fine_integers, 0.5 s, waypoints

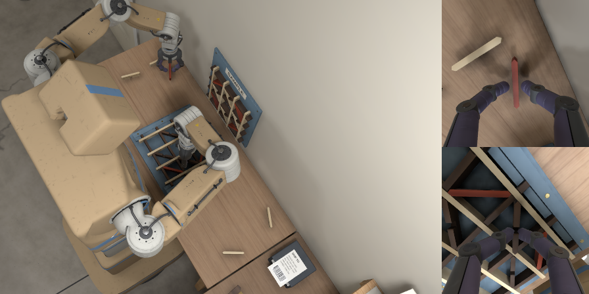R 309 -41 909, -3 -5 -100, -72 -69 6, 2, tips 0 -9 145, 0 9 146. L 464 327 886, 0 0 -100, 87 -50 0, 15, tips 0 16 146, 0 -16 147. Base. Camera -19 -474 2444, 28 25 -93, 83 -55 10
30905,-4139,90886,28372,-12114,-192,154,0,-875,14533,0,939,14609,46410,32692,88606,27183,15742,-50,1546,0,1602,14577,0,-1604,14683,0,0,0

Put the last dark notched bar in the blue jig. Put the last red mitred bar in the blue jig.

30999,-4091,89709,28382,-12128,-180,0,0,1125,13429,0,-2057,12810,46459,32636,88249,27164,15759,-58,1548,0,1551,14573,0,-1614,14678,-3,-6,2
